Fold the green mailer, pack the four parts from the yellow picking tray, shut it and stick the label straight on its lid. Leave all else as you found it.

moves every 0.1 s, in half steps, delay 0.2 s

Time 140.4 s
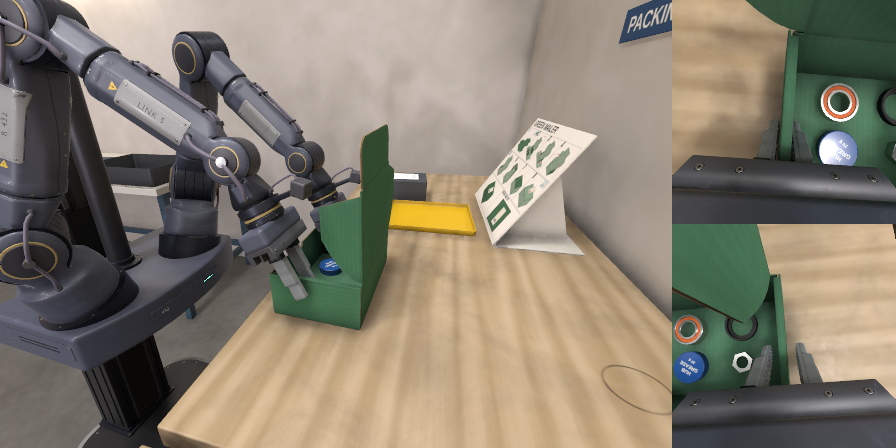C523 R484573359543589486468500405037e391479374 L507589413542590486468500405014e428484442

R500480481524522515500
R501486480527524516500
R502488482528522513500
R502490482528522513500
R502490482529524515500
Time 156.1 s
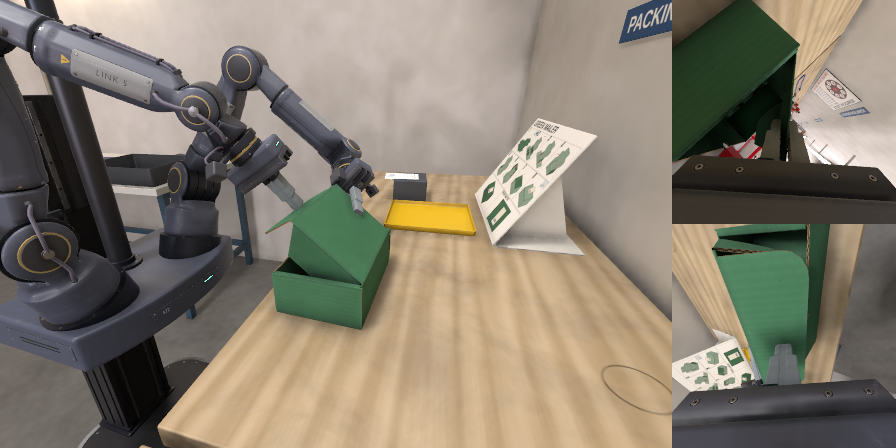C523 R481555394559579516421554528000e376476374 L508562400508533406560423478008e446490462

R508534494 L490500499493502490500
R504526495 L488502500493502490500
R499520498 L489504502492502488500
R497520499 L489506502490502485500
R494518499 L489508502490504485500
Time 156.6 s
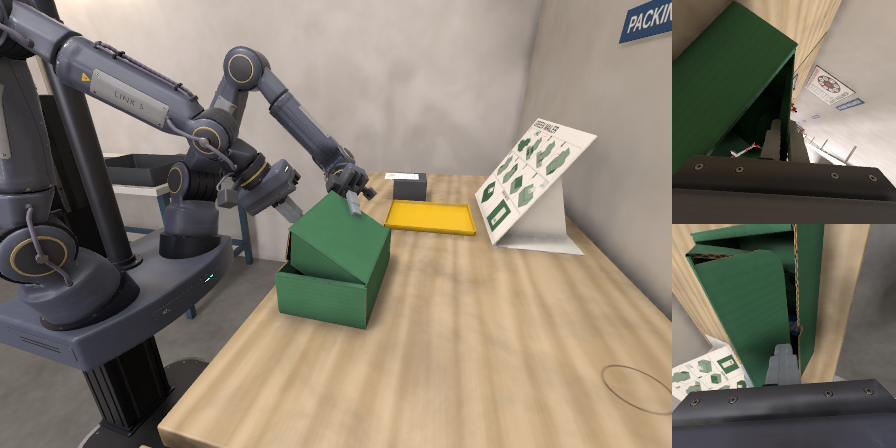C523 R484565393559579516420553528000e384477375 L507563401514527405549415483008e446490463

R493516500 L488508500492504484500
R493512500 L488508500493502486500
R493508500 L490508499492502488500
L493506500496504493500
L493504500498504497500
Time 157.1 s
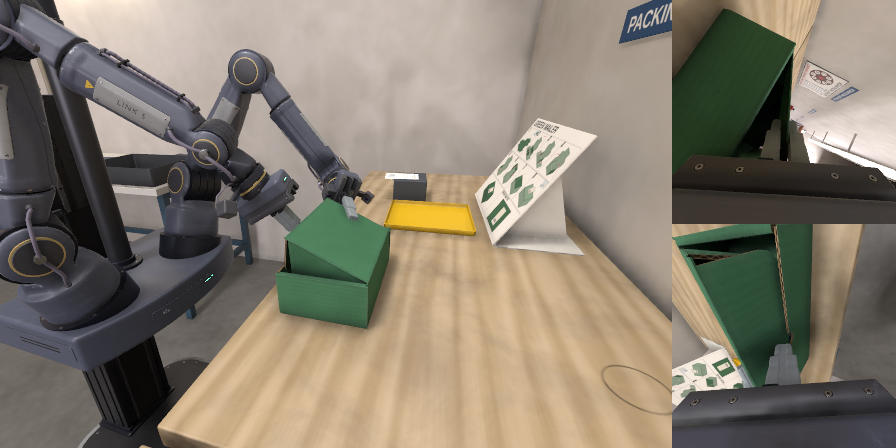C523 R482569393558580516420553528000e385477375 L506566401517520404536408488008e449492464

hold
hold
R492478498499500503500
R486458500499500510500
R488444496499500520500
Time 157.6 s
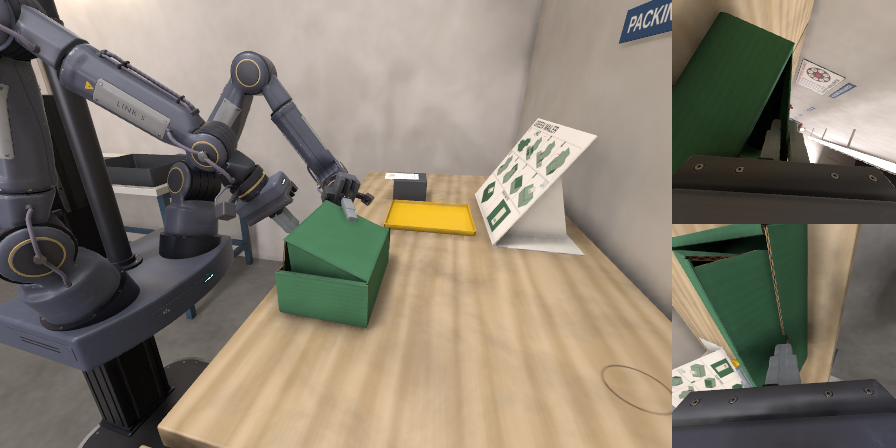C523 R482570393557580516419552528000e385477375 L506566401517518403534407488008e450492464

R500442488500500529500
R516450480500502533500
R532468476499502534500
R550488474499500532500
R556506473500500526500 L498500501498500501511
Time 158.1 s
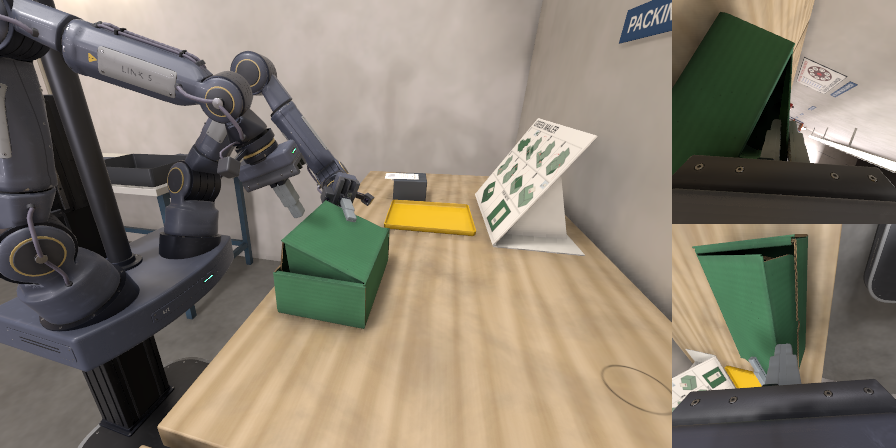C523 R484556390535592515409530528000e388478378 L506566401516519403533407488008e450492464

R534518482501500516500 L497498499
R510522493500500507500 L498494501
R497514499 L497492507
L495492518
L492490539
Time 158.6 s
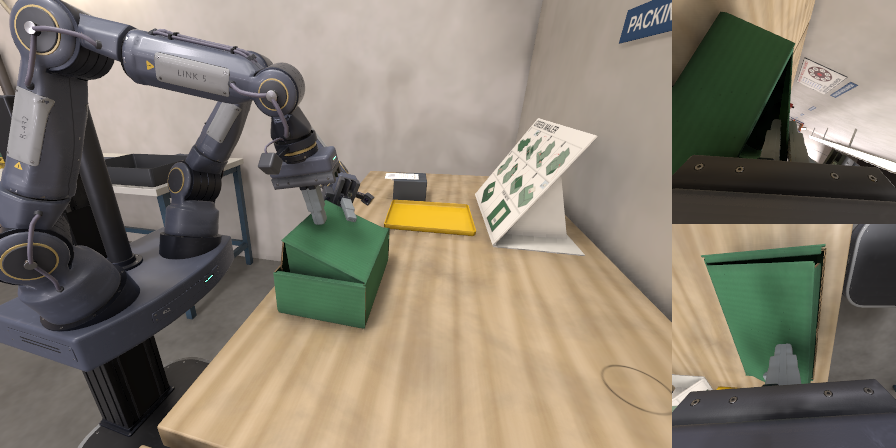C523 R492559386522596515406517528000e402484380 L506565402516519403534407488019e449492464

R497502499 L489486563
L486482588
R497504499 L487480604500496500500e480486539
R491516501 L499484608504486499500e473484535
R487532502 L514488608511476498500
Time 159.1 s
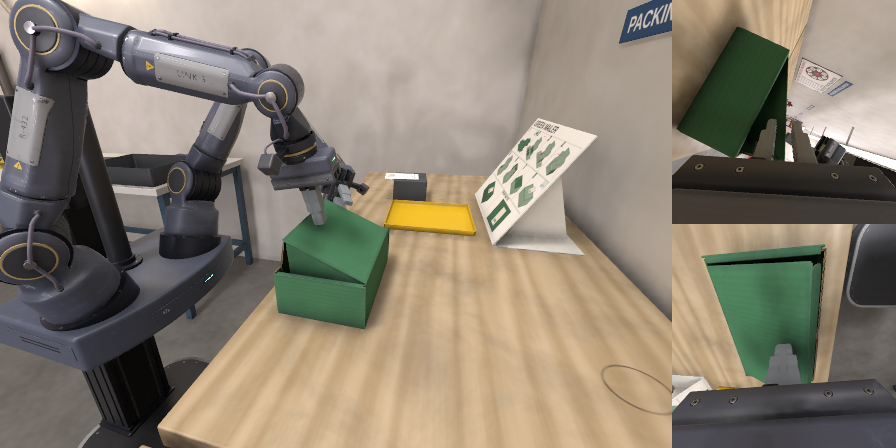C523 R492559386522596515406517528000e402483380 L503562420518518403534407489019e445489473

R487540502 L522490610513472498500
R489538502e507504510 L525490611513468498500
R491534501 L527490609513466498500
R493528500 L527490607515468497500
R494522499 L529490610515466497500
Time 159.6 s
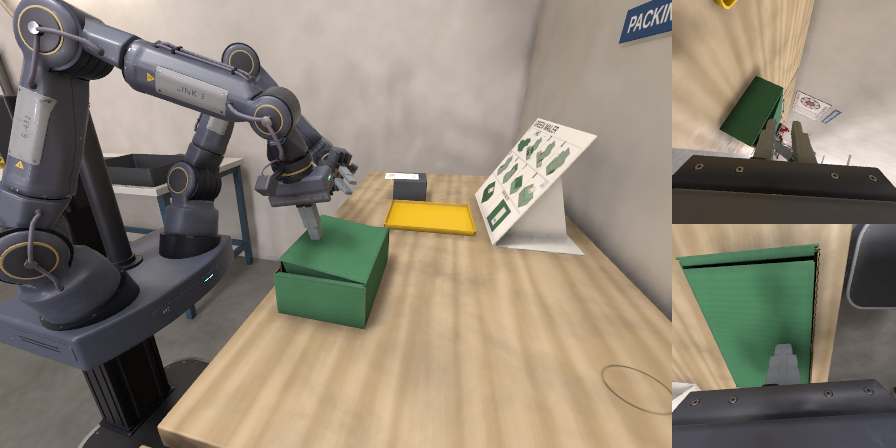C523 R489568387522596515406517528000e403484382 L509559450543528414536407488019e435485482

R496518498 L527490609513466498500
R497510499 L526490608513466498500e484496508
R497500499 L527490609515466497500
R497476499 L527490607515468497500
R502452496503500501500 L527490609513466498500
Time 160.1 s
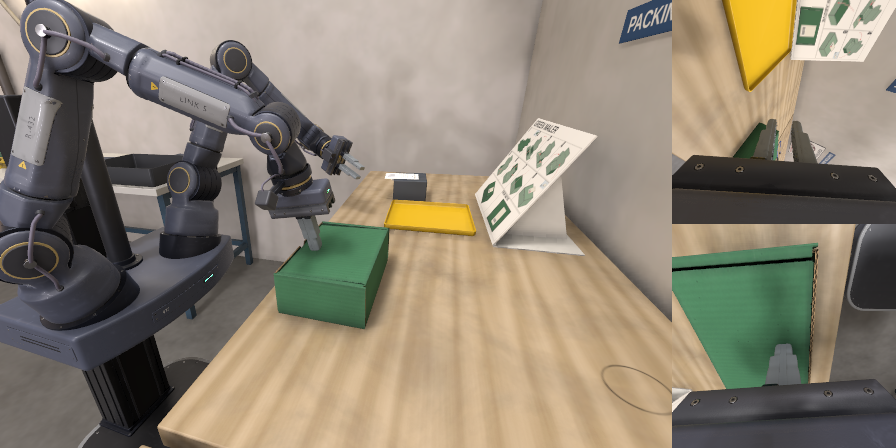C523 R489572387522596515406517528000e404484382 L517557480567537435538408487019e429483486

R523444477508500504500 L527490609512466497500
R546452458515498509500 L527492609512466492506
R562468445521498510500 L526498605508470487500
R570478439522498512500 L524504606504470481500
R562486445521498510500 L518508596498474472500e565536515
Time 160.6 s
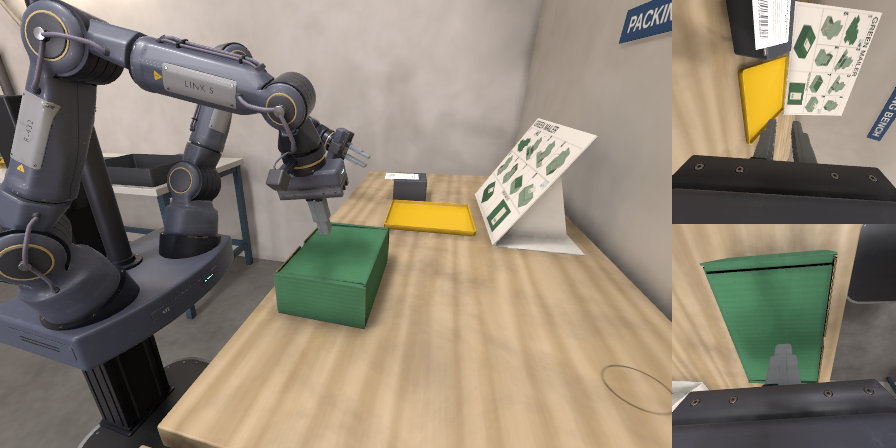C523 R498561380517596524405509529000e412488375 L525556509584538462537408489019e432485489

R547490459517498508500 L513512582497480466500
R525492476509500503500 L510512573495482467500
R507498493 L506510556494486473500
L500504533498492482500
hold
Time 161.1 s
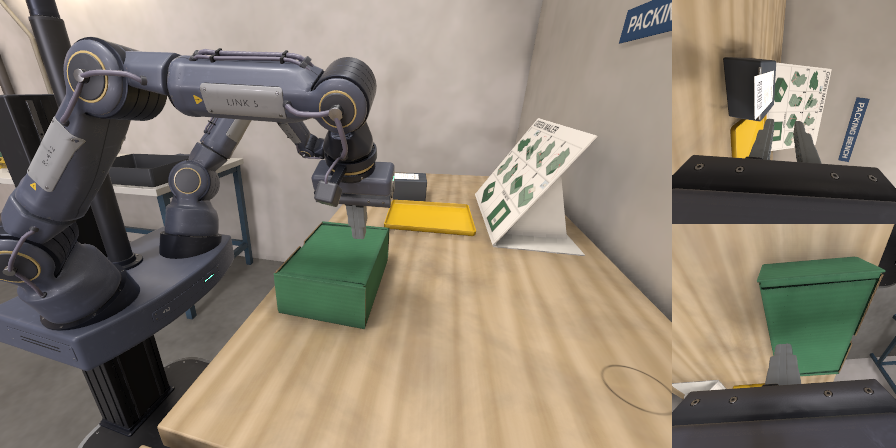C523 R509559371511593536404500528000e426499367 L530559531597513478513401498025e447496495

L499496498
hold
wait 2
R496498498 L496498498
R495498496 L497498495
hold
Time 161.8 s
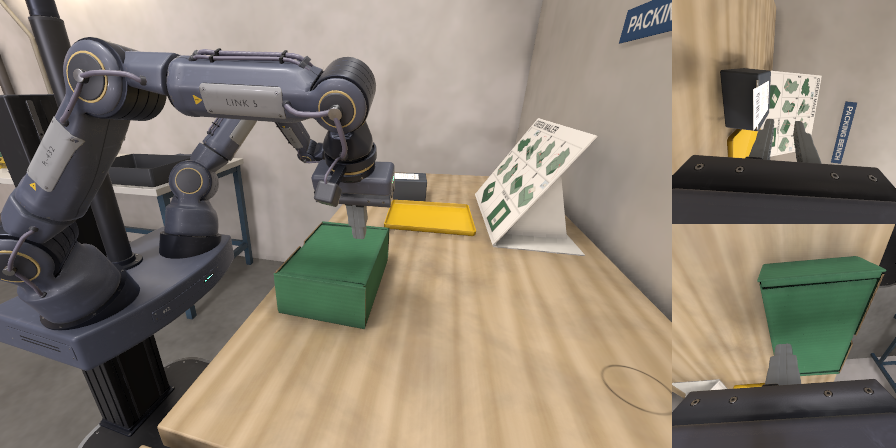C523 R509559371511593535404500529000e426499367 L530559533597510479510401497025e448497496

R496500498
hold
hold
L508518494
R497498499 L521538491
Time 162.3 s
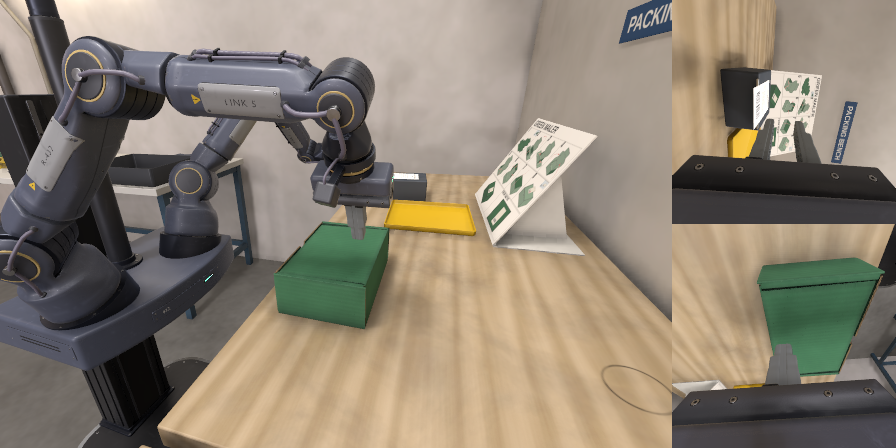C523 R508559370511593535404500529000e425498367 L530559532597510479510401497025e448497496

L530552487
L534552487
L539538486
L540522488
L538508489e523520487
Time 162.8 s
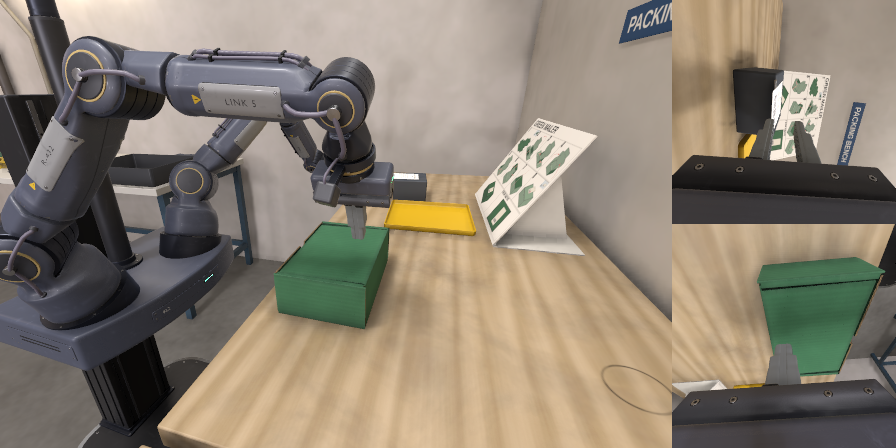C523 R508559370511593535404500529000e425498367 L537571530597510479510401498025e457506496

L532502491
L520500494
hold
hold
L497496499500500500475
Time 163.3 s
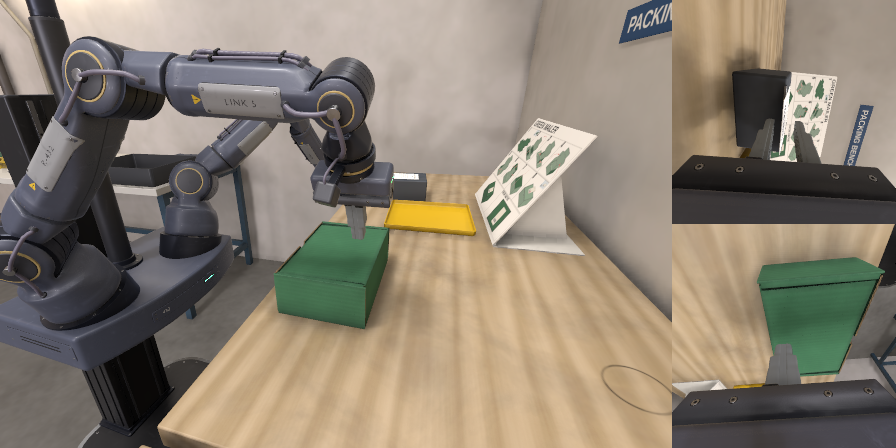C523 R508559370511593535404500529000e425498367 L546573528597510479510401498025e461509495

hold
hold
hold
hold
L499498498
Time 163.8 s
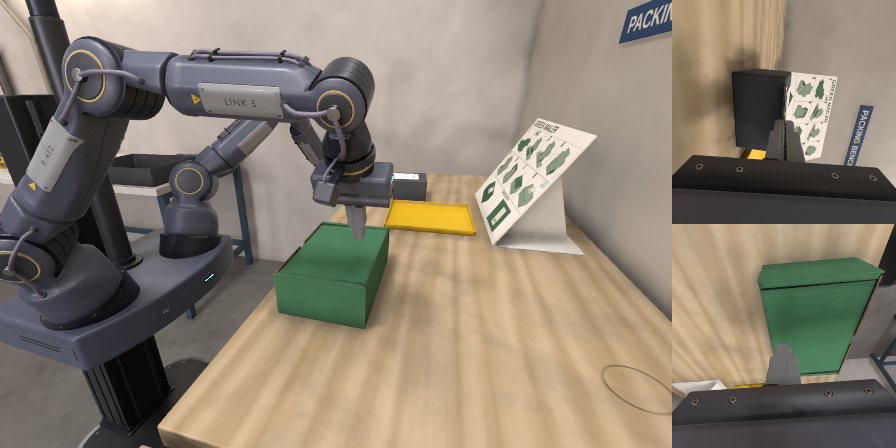C523 R508559370511593535404500529000e425498367 L546573528597510479510401498000e461509495

hold
hold
L493468500
L487436499
L478406495501500502500
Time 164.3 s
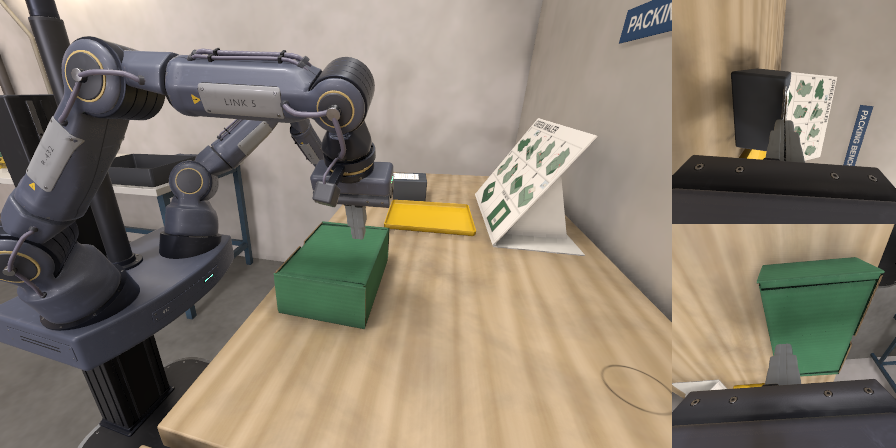C523 R508559371511593535404500529000e425498367 L546571528597511479510401498000e460508494

L476398485502500506500
L474406460504502517500
L470426429507504529500
L470444412509506535500
L470456407510506537500
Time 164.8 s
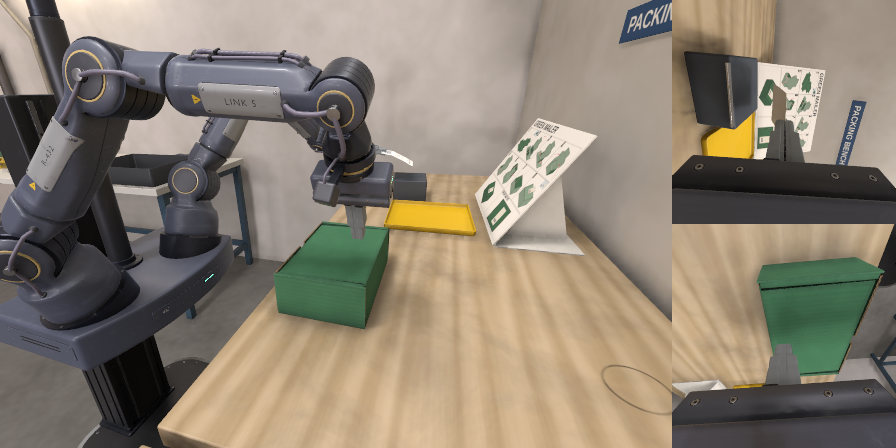C523 R508559370511593535404500529000e425498367 L540548519595523478522403494000e438488488

L472468413509504535500
L473474419507504529500
L474480424507504524500
L475484423506502520500
L475486423505502518500
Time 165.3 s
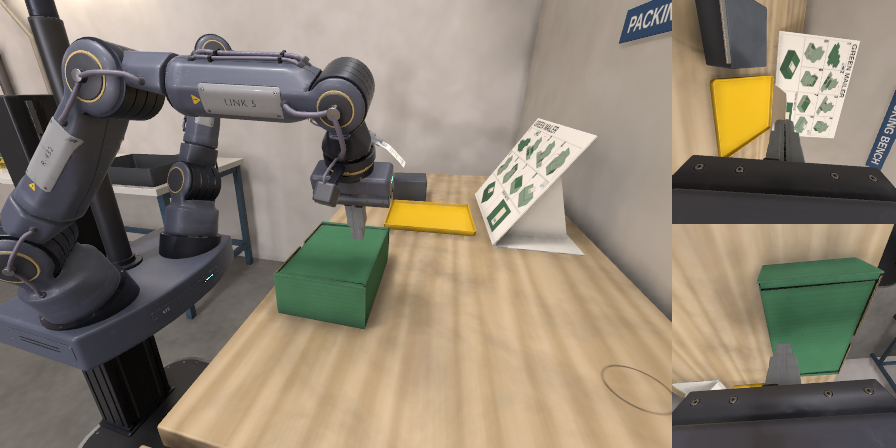C523 R508559370511593535404500529000e425498367 L533540497583550477548413486000e414480490

L473490419504502517500
L472494418504502514500
L472494411503502512500
L469496406502502511500
L465500396503500508500
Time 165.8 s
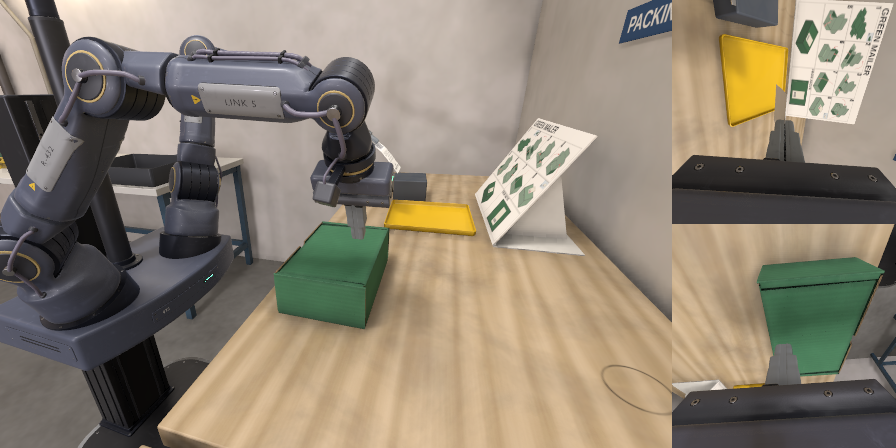C523 R508559370511593535404500529000e425498367 L526538475575562478559421482000e407481496

L465502389503500508500
L465506389
L466508391501500504500
L464510392
L464510392e515490454
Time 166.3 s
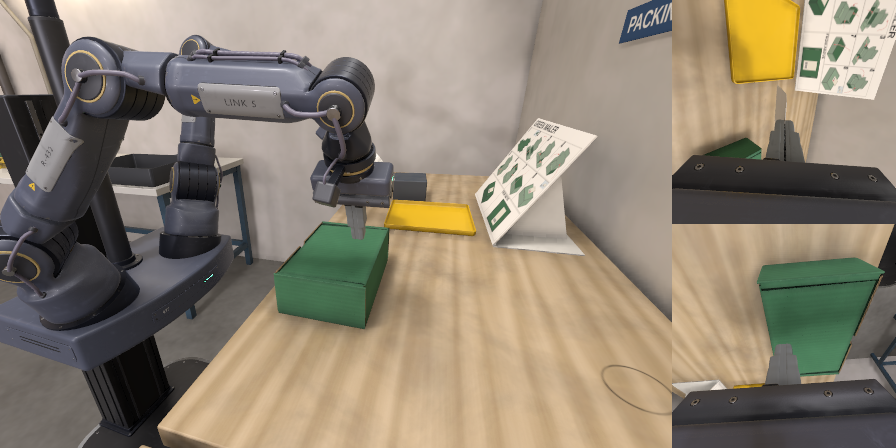C523 R508559370511593535404500529000e425498367 L518539446571567478564425480000e409480493

L465512389
L466510391499502498500
L466512391
L465512389
L466510391
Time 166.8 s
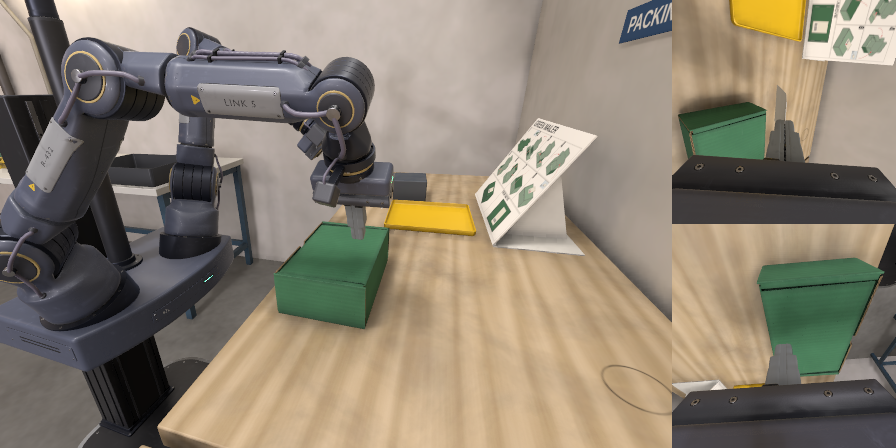C523 R508559370511593535404500529000e425499367 L510542419571567478564425480000e412478482

L465512389
L466514391
L469526406
L473540427
L469548460
